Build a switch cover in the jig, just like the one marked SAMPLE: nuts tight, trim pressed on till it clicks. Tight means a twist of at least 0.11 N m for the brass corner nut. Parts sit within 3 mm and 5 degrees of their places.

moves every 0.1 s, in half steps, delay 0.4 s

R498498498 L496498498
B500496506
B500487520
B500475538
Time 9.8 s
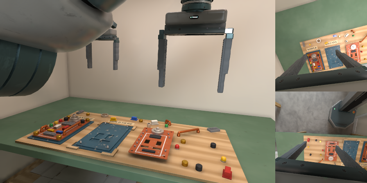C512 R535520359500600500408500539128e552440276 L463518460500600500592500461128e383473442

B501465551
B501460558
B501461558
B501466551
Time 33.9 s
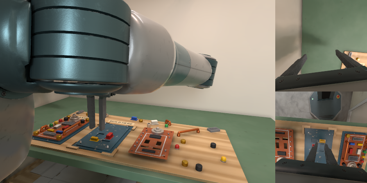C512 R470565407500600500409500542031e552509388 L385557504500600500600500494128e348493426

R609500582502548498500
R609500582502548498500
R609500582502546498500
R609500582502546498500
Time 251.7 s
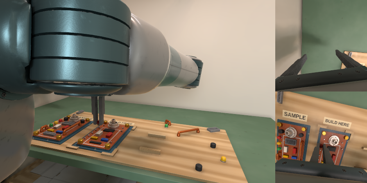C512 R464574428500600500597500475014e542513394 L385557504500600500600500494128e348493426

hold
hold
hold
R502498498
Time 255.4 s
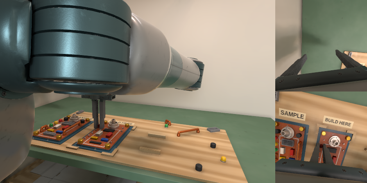C512 R465577428500600500597500475014e542514393 L385557504500600500600500494128e348493426

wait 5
R500500498
hold
hold
R500500498
hold
R500500498
R500500498
hold
hold
R500504498
R500506498
R500510498
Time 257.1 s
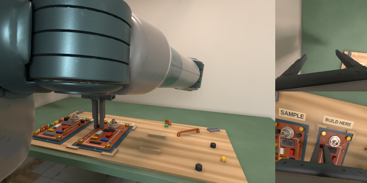C512 R465577428500600500597500475014e542514394 L385557504500600500600500494128e348493426

R500514498
hold
hold
R500504498
R500496498
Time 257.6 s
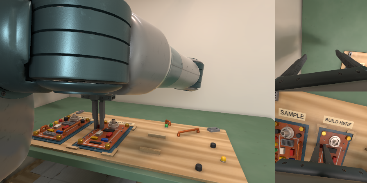C512 R465577428500600500597500475014e542514394 L385557503500600500600500494128e348493426

hold
hold
R500496498
hold
hold
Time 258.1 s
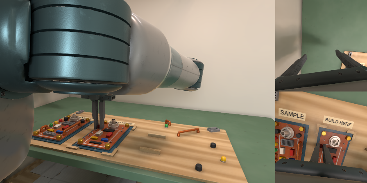C512 R465577428500600500597500475014e542514394 L385557504500600500600500494128e348493426

hold
hold
hold
R500496498
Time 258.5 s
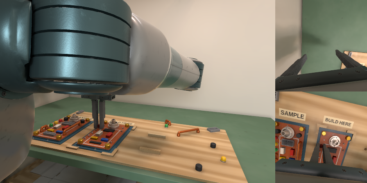C512 R465577428500600500597500475014e542514394 L385557504500600500600500494128e348493426

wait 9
R500500498
hold
hold
R500500498
hold
R500500498
R500500498
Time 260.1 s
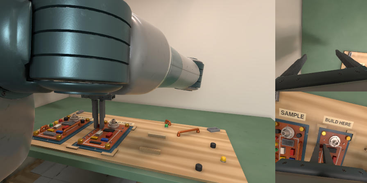C512 R465577428500600500597500475014e542514394 L385557504500600500600500494128e348493426

hold
hold
R500504498
R500506498
R500512498
R500514498
R500516498
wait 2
R500506498
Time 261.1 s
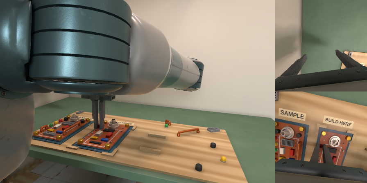C512 R465577428500600500597500475014e542514394 L385557503500600500600500494128e348493426

R500498498
R500496498
hold
hold
hold
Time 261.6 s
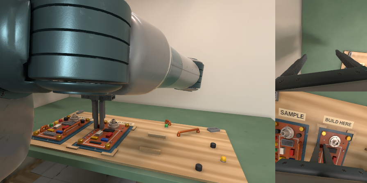C512 R465577428500600500597500475014e542514394 L385557503500600500600500494128e348493426

hold
R500498498
hold
hold
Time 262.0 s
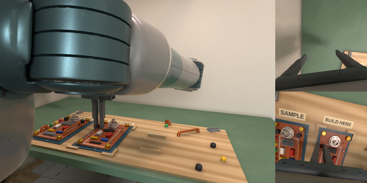C512 R465577428500600500597500475014e542514394 L385557504500600500600500494128e348493426

hold
hold
R500496498
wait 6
R500500498
hold
hold
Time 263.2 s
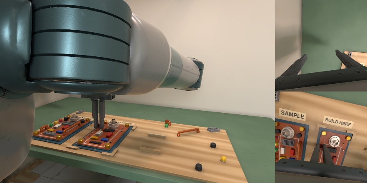C512 R465577428500600500597500475014e542514394 L385557504500600500600500494128e348493426

R500500498
hold
R500500498
R500500498
hold
hold
R500504498
R500508498
R500512498
R500516498
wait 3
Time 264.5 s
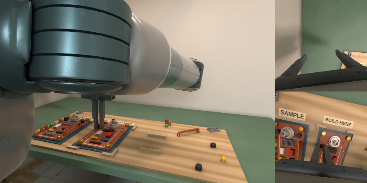C512 R465577428500600500597500475014e542514394 L385557503500600500600500494128e348493426

R500506498
R500498498
R500496498
hold
hold
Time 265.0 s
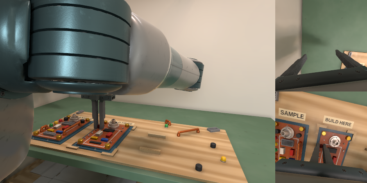C512 R465577428500600500597500475014e542515394 L385557503500600500600500494128e348493426

hold
hold
hold
R500496498
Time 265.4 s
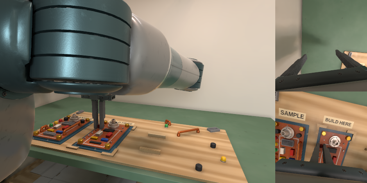C512 R465577428500600500597500475014e542514394 L385557504500600500600500494128e348493426

hold
R500498498
R500502498
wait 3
R500498498
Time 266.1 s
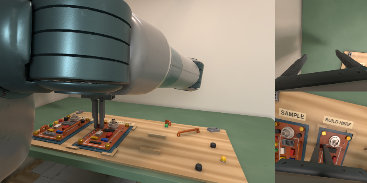C512 R465577428500600500597500475014e542514394 L385557504500600500600500494128e348493426

R500496498
hold
hold
hold
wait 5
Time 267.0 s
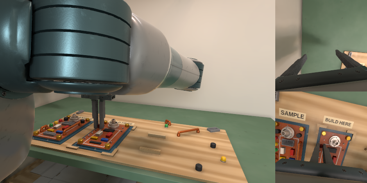C512 R465577428500600500597500475014e542514394 L385557504500600500600500494128e348493426

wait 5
R500502498
R500506498
hold
R500504498500500500515
R500502498500500500507
hold
hold
R500500498
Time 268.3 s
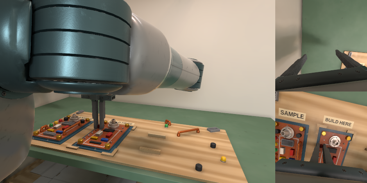C512 R465577428500600500597500475014e542515394 L385557504500600500600500494128e348493426

R500480498
R504456498500502500500
R524426499500512500500
R552414495500522500500
R590432493500532500500
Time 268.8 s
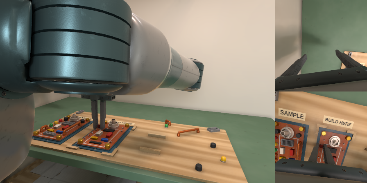C512 R465577428500600500597500475021e542514394 L385557504500600500600500494128e348493426

R620462491500534500504
R636488492500536500500
R642498492500536500500e593490416
R642500492500538500500e585494415
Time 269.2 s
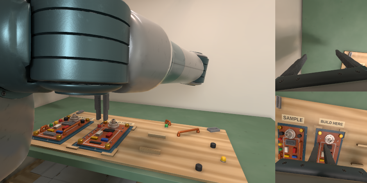C512 R472565428500600500594500465021e548508391 L385557504500600500600500494128e348493426

R642498492500538500500e579494413
R642500490500538500500e571498414
R644500490500536498500
R644500492500536498500
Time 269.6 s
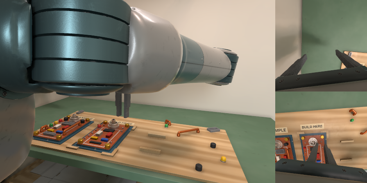C512 R496563427500600500584500446025e564506377 L385557504500600500600500494128e348493426

R642500492500536498500
R642500492500538500500
R642500492500538500500
R640506492500536498500
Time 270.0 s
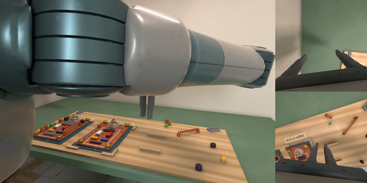C512 R520564426500600500570500429025e576505362 L385557504500600500600500494128e348493426

R630516492500536498500
R596534494500528498500e514502467
R556548495500520498500e507508482
R522546497502512498500e502510494
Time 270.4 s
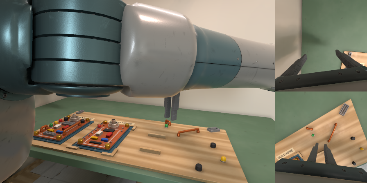C512 R544564425499600500553500415025e583505349 L385557504500600500600500494128e348493426

R506534498e498512502
Re498508502
R500506498
hold
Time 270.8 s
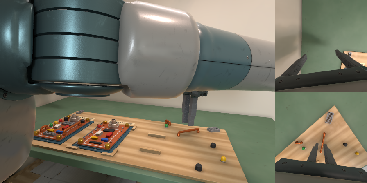C512 R557571424499600500541500409025e585506344 L385557504500600500600500494128e348493426

R498500498
hold
hold
hold
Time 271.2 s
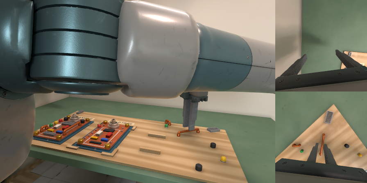C512 R558574424500600500539500408025e586507343 L385557504500600500600500494128e348493426

hold
hold
R496494498
hold
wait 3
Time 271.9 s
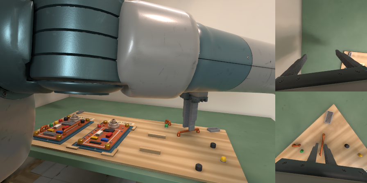C512 R558574424500600500539500408025e586507343 L385557504500600500600500494128e348493426

R498506494
R499516490
R499520488
R500518492
R498512496
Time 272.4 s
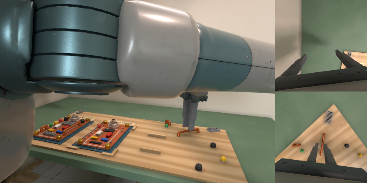C512 R557574424500600500539500408025e586507343 L385557504500600500600500494128e348493426

hold
hold
hold
R498496498500500500475
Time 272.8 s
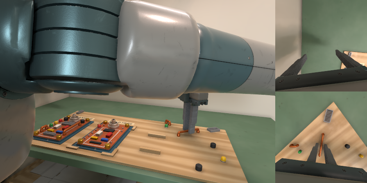C512 R558577423500600500539500408025e586508342 L385557503500600500600500494128e348493426

hold
hold
hold
R498498498
R498500498
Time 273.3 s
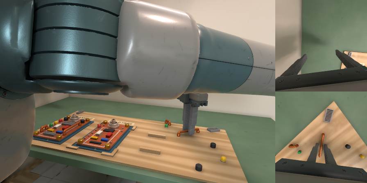C512 R558578423500600500539500408008e586508342 L385557504500600500600500494128e348493426

hold
R498500498
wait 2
R498478498
R496454498500494500500
R480422495500484500500
R457408490500472500500
R423426484500464498500
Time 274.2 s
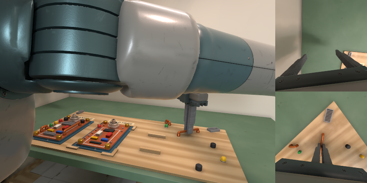C512 R558578423500600500539500408008e586508342 L385557504500600500600500494128e348493426

R394458476498460498500
R376484473498460500500
R368494472498460502500
R366496472498460502500e473506556
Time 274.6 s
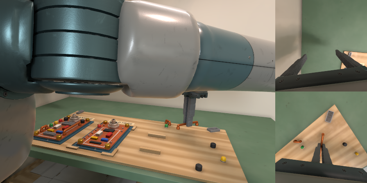C512 R554566422500600501549501413008e586504343 L385557503500600500600500494128e348493426

R364498470498460502500e468502564
R364498470500460500500
R364498472500460500500
R366498472500460500500
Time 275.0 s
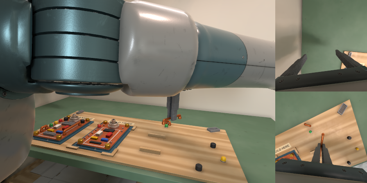C512 R533563418500600500568500427008e582505351 L385557504500600500600500494128e348493426

R366500472498460502500
R368508472498460502500
R378518473500462502500
R411538479500472502500
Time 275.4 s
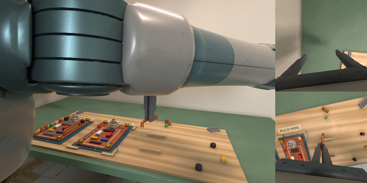C512 R510563413501600500583500445008e575505363 L385557504500600500600500494128e348493426

R447552487500482502500e472528528
R480548493e486526509
R494534496
hold
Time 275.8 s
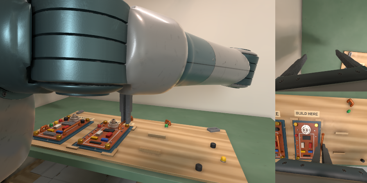C512 R489565409501600500594500466008e565508376 L385557504500600500600500494128e348493426

R500506498
hold
hold
hold
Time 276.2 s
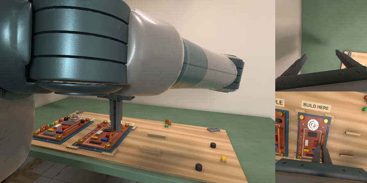C512 R485572408500600500596500471008e563512377 L385557504500600500600500494128e348493426

hold
hold
hold
R502500498
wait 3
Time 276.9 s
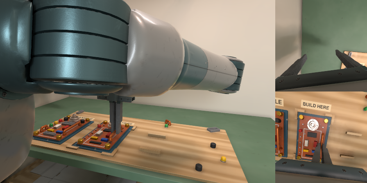C512 R485573408500600500596500471008e563512377 L385557504500600500600500494128e348493426

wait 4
R500500496502500502500
R500500494502500504500
R500504494502500506500
R500506496
R500508498
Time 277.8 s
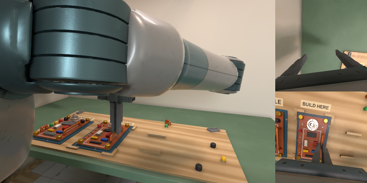C512 R485573408500600500596500471008e564512376 L385557504500600500600500494128e348493426

hold
hold
R500502498
hold
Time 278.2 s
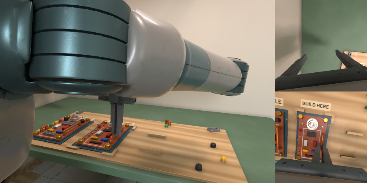C512 R485574407497600501596503471008e565513374 L385557504500600500600500494128e348493426

hold
R498502498
R498506498
R498510498
R500512498
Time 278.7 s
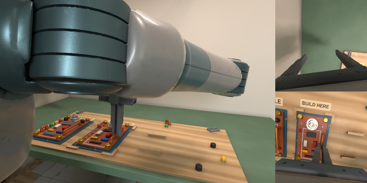C512 R485575408497600501596503471008e565514374 L385557504500600500600500494128e348493426

hold
hold
hold
R500502498
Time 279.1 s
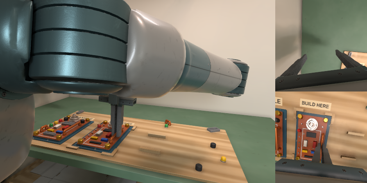C512 R485575408497600501595503470008e565514374 L385557503500600500600500494128e348493426

R500494498
hold
hold
R498492498
hold
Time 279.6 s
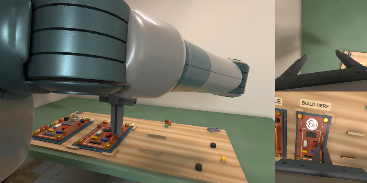C512 R485575408497600501595503471008e565514374 L385557504500600500600500494128e348493426

hold
hold
hold
hold
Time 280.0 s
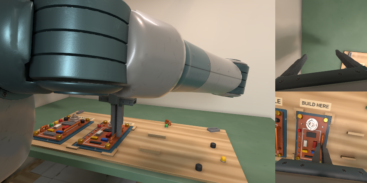C512 R485575408497600501596503471008e565514375 L385557504500600500600500494128e348493426

hold
R500500498
R500504498
hold
R500502498500500498515
R498500498500500498507
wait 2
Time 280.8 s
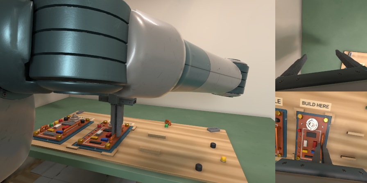C512 R485575408497600501596503471008e565514374 L385557504500600500600500494128e348493426

R500494496
R500476496
R504456500500498500500
R525434519500486500500
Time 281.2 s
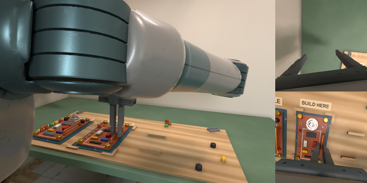C512 R485576408497600501596503471015e565514375 L385557504500600500600500494128e348493426

R550428539502474500500
R580444559502464498500
R598470572500458498510
R609490580500456498500
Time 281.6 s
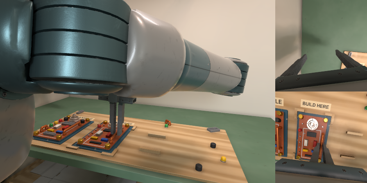C512 R485571408497600501596503471015e566511375 L385557504500600500600500494128e348493426

R613498584500456498500e519490477
R613500584502456498500e513490483
R613500585502454496500e506490494
R613502584502454496500e502492498
